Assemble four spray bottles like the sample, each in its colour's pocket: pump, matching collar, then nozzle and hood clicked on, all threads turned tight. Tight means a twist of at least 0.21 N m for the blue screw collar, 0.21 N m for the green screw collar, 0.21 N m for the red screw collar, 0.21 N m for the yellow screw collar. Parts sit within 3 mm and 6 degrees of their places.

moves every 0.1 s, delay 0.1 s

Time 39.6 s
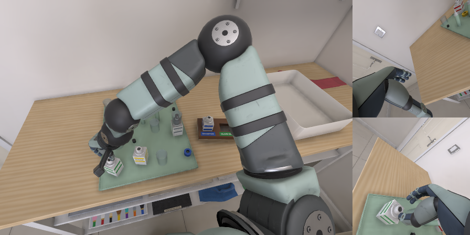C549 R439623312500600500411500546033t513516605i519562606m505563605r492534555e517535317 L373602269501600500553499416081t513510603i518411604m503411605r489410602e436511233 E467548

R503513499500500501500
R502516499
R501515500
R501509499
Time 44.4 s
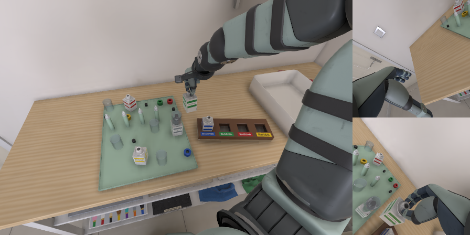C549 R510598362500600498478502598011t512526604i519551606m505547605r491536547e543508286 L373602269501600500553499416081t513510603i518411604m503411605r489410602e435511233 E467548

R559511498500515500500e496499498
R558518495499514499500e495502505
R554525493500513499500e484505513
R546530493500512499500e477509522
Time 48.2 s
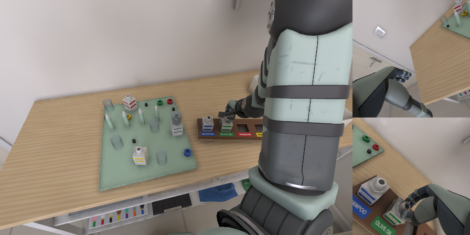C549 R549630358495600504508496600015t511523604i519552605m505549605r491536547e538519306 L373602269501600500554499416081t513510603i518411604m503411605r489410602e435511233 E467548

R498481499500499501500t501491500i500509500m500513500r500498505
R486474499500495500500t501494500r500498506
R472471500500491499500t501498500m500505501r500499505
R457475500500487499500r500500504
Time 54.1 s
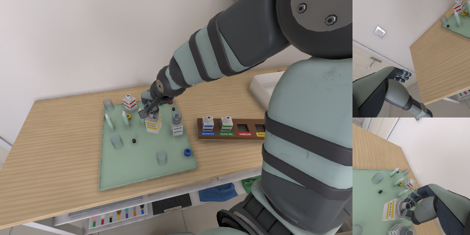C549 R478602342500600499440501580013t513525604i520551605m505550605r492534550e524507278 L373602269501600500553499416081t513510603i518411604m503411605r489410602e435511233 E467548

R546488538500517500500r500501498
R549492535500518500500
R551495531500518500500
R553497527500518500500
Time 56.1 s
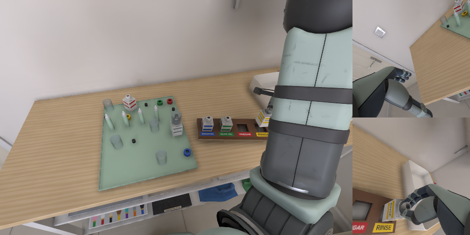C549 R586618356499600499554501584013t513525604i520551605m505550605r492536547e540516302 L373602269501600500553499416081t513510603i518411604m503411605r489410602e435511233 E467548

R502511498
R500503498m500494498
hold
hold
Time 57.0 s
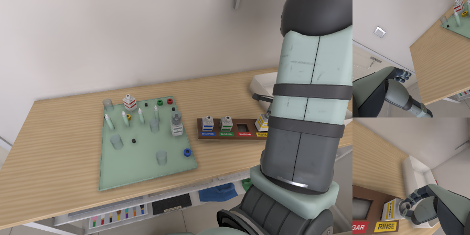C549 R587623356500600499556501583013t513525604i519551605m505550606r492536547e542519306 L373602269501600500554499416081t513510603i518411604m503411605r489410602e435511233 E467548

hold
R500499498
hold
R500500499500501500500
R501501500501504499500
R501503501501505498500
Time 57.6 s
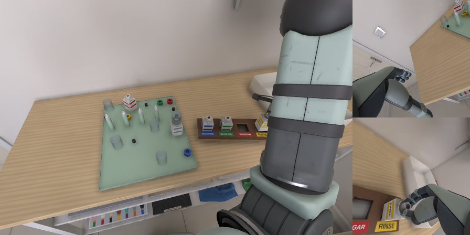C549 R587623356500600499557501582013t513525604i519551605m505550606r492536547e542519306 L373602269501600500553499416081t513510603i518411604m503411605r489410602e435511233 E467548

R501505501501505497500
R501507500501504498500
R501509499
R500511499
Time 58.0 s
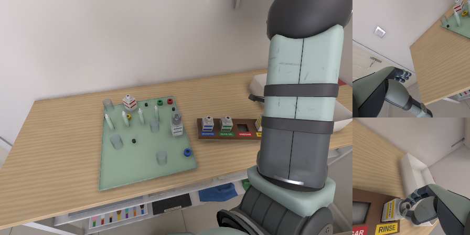C549 R588625357503600500562499578013t513525604i519551605m505550606r492536547e539521308 L373602269501600500554499416081t513510603i518411604m503411605r489410602e435511233 E467548

R500511499
R500508499
R500503499
hold
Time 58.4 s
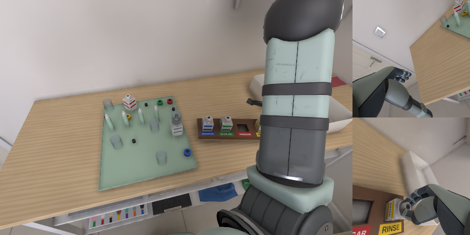C549 R588630357503600500563498578013t513525604i519551605m505550606r492536547e540524311 L373602269501600500554499416081t513510603i518411604m503411605r489410602e435511233 E467548

Rt500515495i499492497m500493497
Rt500513496i499493497m500494497
Rt500507499i499497499m500497499
R500500499500501500500t501500500i500500501m499500500
Rt500499500i500501500m500501500
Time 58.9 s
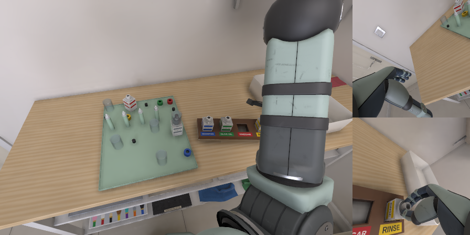C549 R588630357503600500563498578014t513524604i519551605m505550606r492536547e540524312 L373602269501600500554499416081t513510603i518411604m503411605r489410602e435511233 E467548

Rm500501500
Rt500500499i500501500m500501500
Rt500499500i500502500m500502500
R499495498t500495500i500506500m500506500
R499487499500499500500t500491500i500512500m500513500r500499504
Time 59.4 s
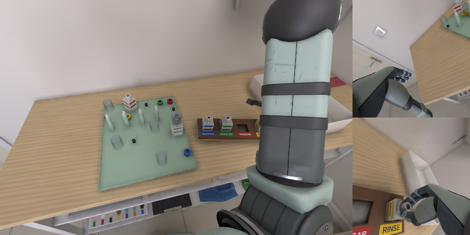C549 R588630357503600500563498577018t513522604i520553605m505552606r492536547e540524312 L373602269501600500554499416081t513510603i518411604m503411605r489410602e435511233 E467548

R491481502500497500500t500493500i500509500m500510500
R475481505500493500500t500497500i500505500m500506500r500499504
R459485508500490500500t500501500m500501500r500499504
R449489511500488500500t500501500r500499504
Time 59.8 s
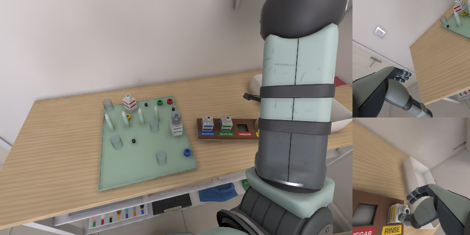C549 R580623359502600500558499582035t513515604i520563605m505563606r492535551e536520307 L373602269501600500554499416081t513510603i518411604m503411605r489410602e435511233 E467548

R444492514500487501500
R442495514500486501500
R442496514500486501500r500500501
R442497514500486500500
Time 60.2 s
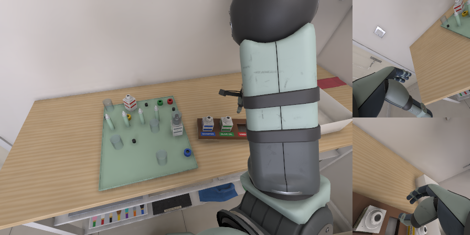C549 R556621365502600500540499591034t513516604i520563605m505562606r492534555e524519303 L373602269501600500554499416081t513510603i518411604m503411605r489410602e435511233 E467548

R442498514500486500500
R442498514500486501500
R442498514501486501500
R442498514500486501500
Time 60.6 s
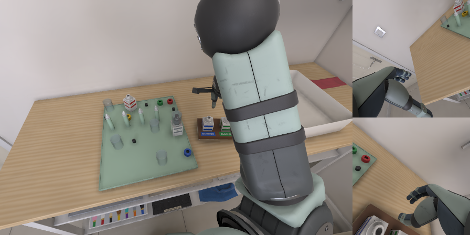C549 R531620371501600500520500598034t513516604i520563605m505562606r492534555e513520300 L373602269501600500554499416081t513510603i518411604m503411605r489410602e436511233 E467548

R443498514500486501500
R443498514500486501500
R442499513500486501500
R442499514500485500500e482515504
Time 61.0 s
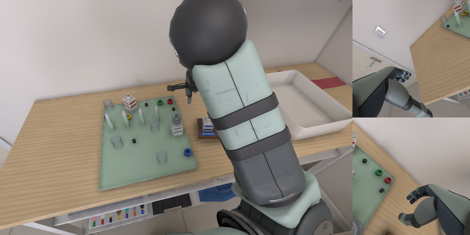C549 R506620378500600500500500600034t513516604i520563605m505562606r492534555e506523299 L373602269501600500554499416081t513510603i518411604m503411605r489410602e436511233 E467548

R443498514501485500500
R442498514501486501500
R442499514500486501500
R443499514500486501500
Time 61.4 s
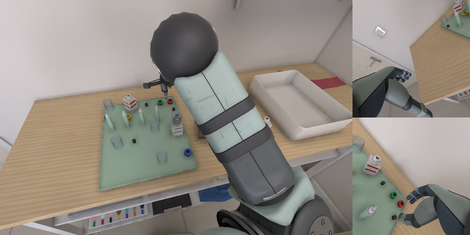C549 R481620384499600500478500598034t513516604i520563605m505562606r492534555e499530301 L373602269501600500554499416081t513510603i518411604m503411605r489410602e436511233 E467548

R443499514500486500500
R443500513500486500500
R446501512500487501500
R452501511501488501500
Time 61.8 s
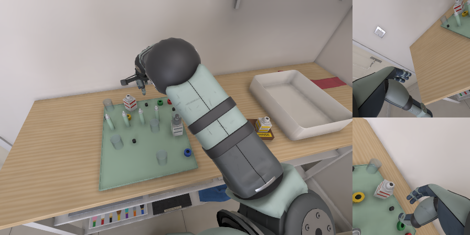C549 R456620390500600499458501591034t513516604i520563605m505562606r492534555e495540307 L373602269501600500554499416081t513510603i518411604m503411605r489410602e436511233 E467548

R463502509501491501500
R473504506501493501500
R484503504500496501500
hold
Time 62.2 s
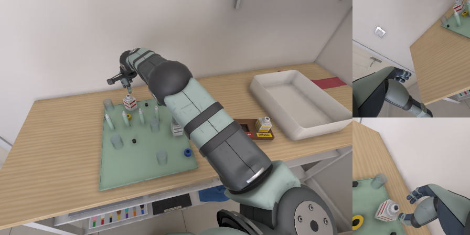C549 R441622394499600499447500585034t513516604i520563605m505562606r492534555e494553314 L373602268501600500554499416081t513510603i518411604m503411605r489410602e436511232 E467548

hold
hold
R501500498
R501502497
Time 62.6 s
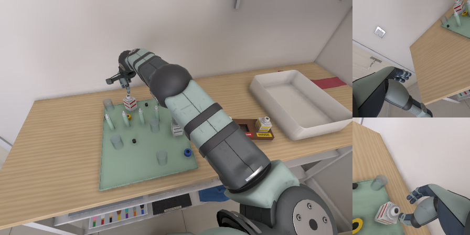C549 R440622394498600499447500585034t513516604i520563605m505562606r492534555e494556315 L373602268501600500554499416081t513510603i518411604m503411605r489410602e436511233 E467548

R502506496500500499500
R502510496
R501515496500500499500
R501517498
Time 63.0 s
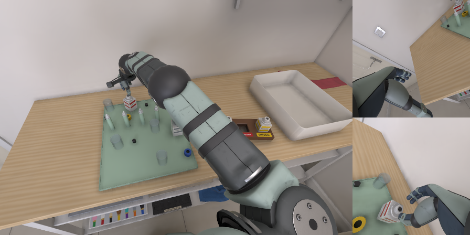C549 R440626393499600499447501585034t513516604i520563605m505562606r492534555e493556315 L373602269501600500553499416081t513510603i518411604m503411605r489410602e436511233 E467548

R501518499
R501513499
R501506499
R501500499
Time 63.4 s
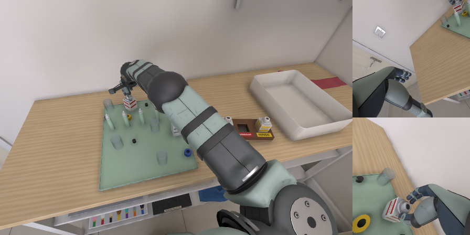C549 R440632393500600499447501585034t513516604i520563605m505562606r492534555e492560315 L373602268501600500553499416081t513510603i518411604m503411605r489410602e436511232 E467548

hold
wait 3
R503499498
hold
hold
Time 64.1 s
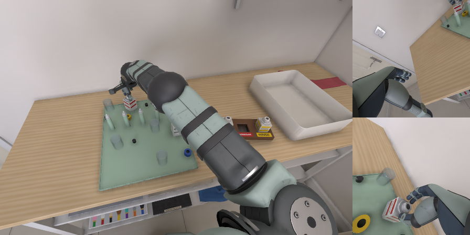C549 R441633393500600499447501585034t513516604i520563605m505562606r492534555e492560315 L373602269501600500554499416081t513510603i518411604m503411605r489410602e436511232 E467548

R501499499
hold
Rt500501500i500498500m500498500
R501499499t500504500i500495500m500494500
hold
R501499499t500504500i500495500m500494500
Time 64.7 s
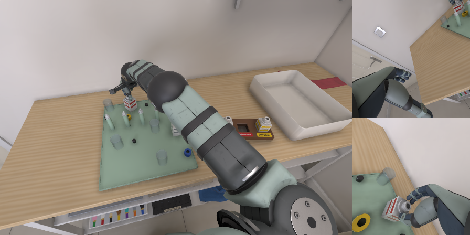C549 R441632393500600499447501585031t513517604i520561605m505560606r492534555e492560315 L373602269501600500553499416081t513510603i518411604m503411605r489410602e436511232 E467548

Rt500504500i500495500m500494500
R501499499i500495500m500494500
Rt500504500i500495500m500499499
Rt500499500i500495500
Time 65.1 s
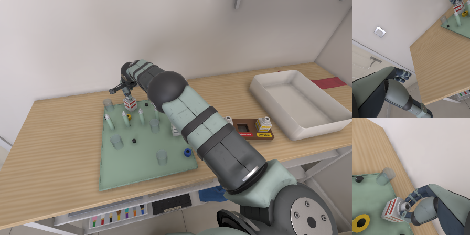C549 R440632393500600499447501585020t513522604i520554605m505554606r492534555e493560315 L373602269501600500554499416081t513510603i518411604m503411605r489410602e436511232 E467548

Ri500495500m500502500
Rt500503499i500498499m500499500
R501498498t500508498i499497498m500496499r500500499
R502490498r500500497
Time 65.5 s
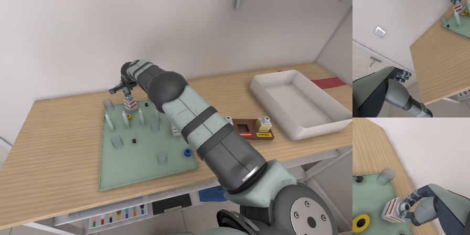C549 R440632393500600499447501585019t513521604i520551606m505554605r492534555e493560315 L373602269501600500554499416081t513510603i518411604m503411605r489410602e436511233 E467548

R503479498500501500500t501508499i499496499m500496499
R507468497500502500500t501508499i499494499m500497499
R514460494500504500500t501509498i499493498m500497499r500500498
R527457491500507500500t501511497i499492497m500495498r500500498
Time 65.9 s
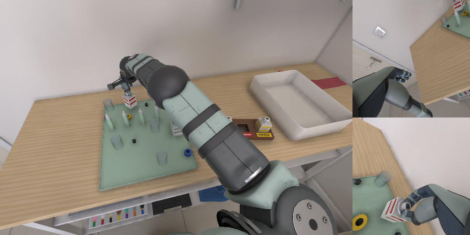C549 R442625393500600499448501586014t512525604i520551605m505551605r492534553e493554314 L373602268501600500553499416081t513510603i518411604m503411605r489410602e436511232 E467548

R540459488500509500500t502512497i499491497r500500498
R550468485500510500500t502513496m500494498r500500498
R556476484500511500500t502515496r500500498e510464475
R558484484500511500500t502516495i498491497m499494498r500501498
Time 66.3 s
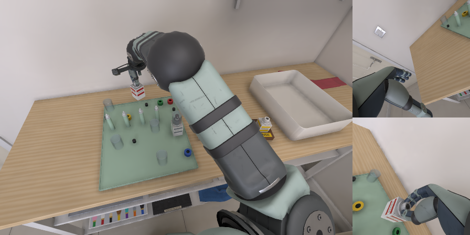C549 R457608388500600499459501591013t512525604i520550605m505550604r492534550e497535304 L373602269501600500553499416081t513510603i518411604m503411605r489410602e436511233 E467548

R559490484499511500500t502517495i498490497m499493497
R560495483499512500500t502518494i498489496r500501499
R560497483500512499500t502519494m500492497r500501499
R559498482500511499500t502513496i499491497m500495498
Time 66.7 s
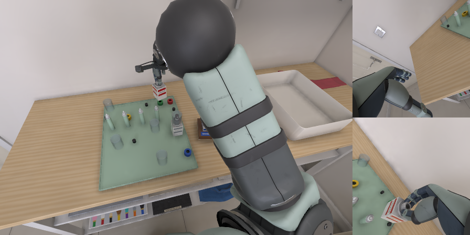C549 R482603382499600499475501597012t513525604i520550606m505549605r492535548e503523295 L373602269501600500553499416081t513510603i518411604m503411605r489410602e436511233 E467548

R559499482499511500500r500501499
R560499483499512500500
R560499483500512500500
R559500483500512499500
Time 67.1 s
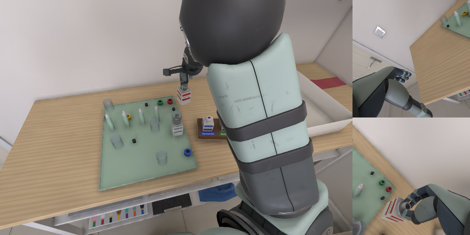C549 R507603374500600499492501600012t513525604i521550605m505549605r492536547e509516289 L373602269501600500553499416081t513510603i518411604m503411605r489410602e436511233 E467548

R559500483500511499500
R559499482500511500500
R559499482500511500500e519494499
R559501482499512500500e514497503
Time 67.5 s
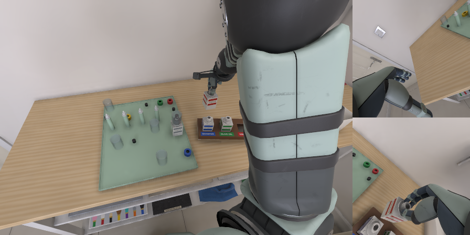C549 R532602367500600499509501600012t513525604i521550605m505549605r492536547e518511287 L373602269501600500553499416081t513510603i518411604m503411605r489410602e435511233 E467548

R558503483499512500500t501514496m500494497e511500508
R555512484500511499500t501513496m500495497e516503514
R549523486500510499500e516508523
R536532490500508500500t502515495m500494497e509515531
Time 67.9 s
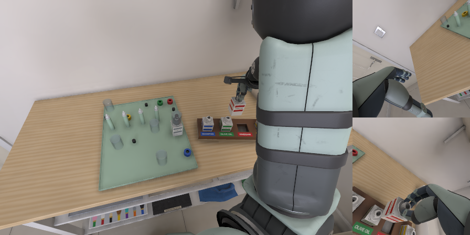C549 R557605360500600499526501597012t513525604i521550605m505549604r492536547e525511290 L373602269501600500553499416081t513510603i518411604m503411605r489410602e435511233 E467548

R523537493500506500500t502513496m500495498e507518533
R511532496500504500500
R504523498
R501511498500501499500
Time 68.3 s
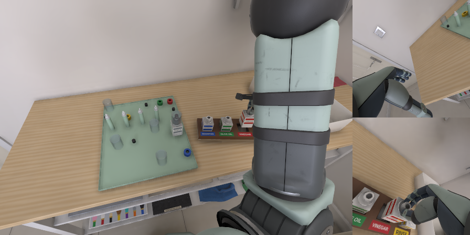C549 R568619357500600498535502594012t513525604i521550605m505549604r492536547e529517302 L373602269501600500553499416081t513510603i518411604m503411605r489410602e435511233 E467548

R500503498
hold
hold
hold
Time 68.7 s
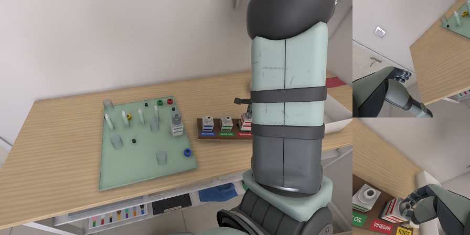C549 R569622357501600498536501593012t513525604i521550605m505550604r492536547e530519304 L373602269501600500554499416081t513510603i518411604m503411605r489410602e435511233 E467548

hold
R499499499
hold
R499499499
hold
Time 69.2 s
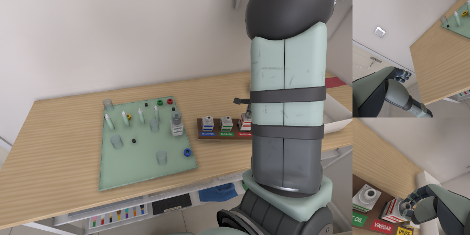C549 R568622357501600498536501593012t513525604i521550605m505550604r492536547e529519304 L373602269501600500553499416081t513510603i518411604m503411605r489410602e435511233 E467548

hold
hold
R501504499501499501500
R501509500502499502500
R501511500502499502500
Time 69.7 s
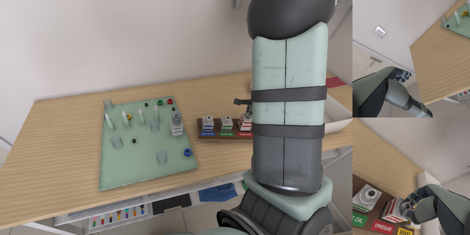C549 R568624357500600499535501594012t513525604i521550605m505550604r492536547e530519305 L373602269501600500553499416081t513510603i518411604m503411605r489410602e435511233 E467548

R501511499
R500511499
R500510499
R500505499
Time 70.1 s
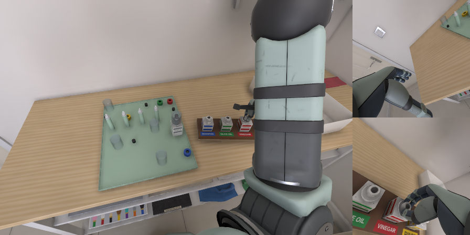C549 R568629357498600500535500594012t513525604i521550605m505550604r492536547e533522308 L373602269501600500553499416081t513510603i518411604m503411605r489410602e435511233 E467548

R500501499
Rt502515496
R500500499t502514496
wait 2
Rt501507498i499496499m500497499
Rt500500501i500499500m500499500
Rt500499500i500501500m500501500
hold
Rt500500499i500501500m500501500
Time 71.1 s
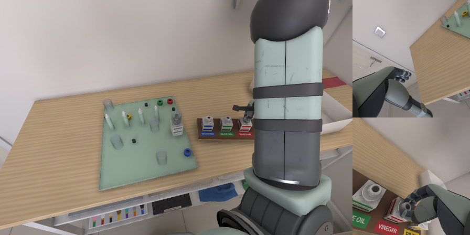C549 R568630357498600500535500594016t512523605i521551606m505551605r492536547e534523310 L373602269501600500554499416081t513510603i518411604m503411605r489410602e435511233 E467548

R500498499t500499500i500502500m500502500
R500491499t500495500i500506500m500506500
R498482499500499500500t500492499i499511499m500510500r500499504
R488475500500497500500t500493500r500498505
R475473502500495500500t500497500i500506500m500506501r500498506
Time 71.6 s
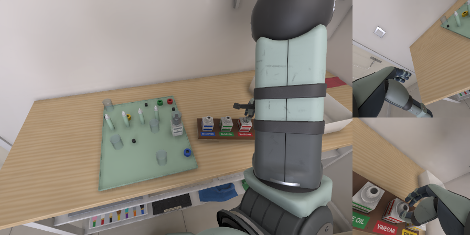C549 R568626357498600500534500594025t512519605i521556605m505556605r492536548e533520307 L373602269501600500554499416081t513510603i518411604m503411605r489410602e435511233 E467548

R459477505500493500500r500499504
R448482508500491500500r500499503
R443488509500490500500r500500502
R442492509500490500500t500501500
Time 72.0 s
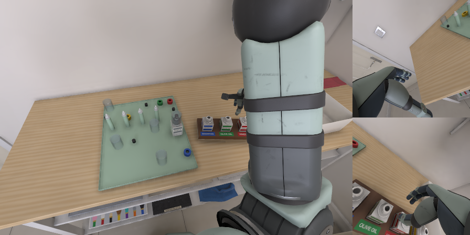C549 R552617360498600500525501597034t512516604i520563605m505562606r492534554e521516298 L373602269501600500554499416081t513510603i518411604m503411605r489410602e435511233 E467548

R442496508500490500500i499500500
R442497509500490500500
R442498509500490500500
R442499509500490500500e485505494
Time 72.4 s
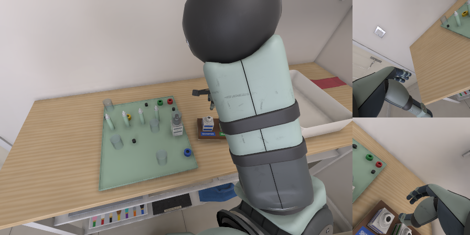C549 R527615364499600499510501600033t512516604i520563605m505562606r492534555e508518292 L373602269501600500554499416081t513510603i518411604m503411605r489410602e435511233 E467548

R442500509500490500500e497501499
R443501509500490500500e502501504
R443502509500490500500e496506507
R444504509500490500500e494509511
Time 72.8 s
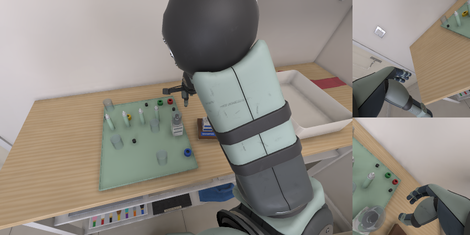C549 R502615368499600499495501600033t512516604i520563605m505562606r492534555e504519291 L373602269501600500553499416081t513510603i518411604m503411605r489410602e436511233 E467548

R449506508501491500500e492512512
R458508507501492500500
R470509504500494500500
R482510502500497501500
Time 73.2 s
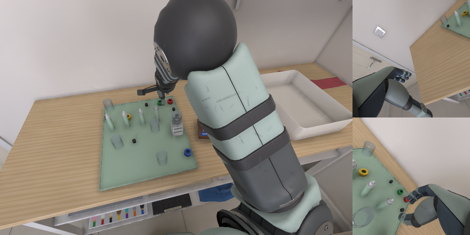C549 R480618372500600499481501598033t512516604i520563605m505562606r492534555e501524295 L373602269501600500554499416081t513510603i518411604m503411605r489410602e436511233 E467548

R493507500e500506508
hold
hold
R501499499500499500500
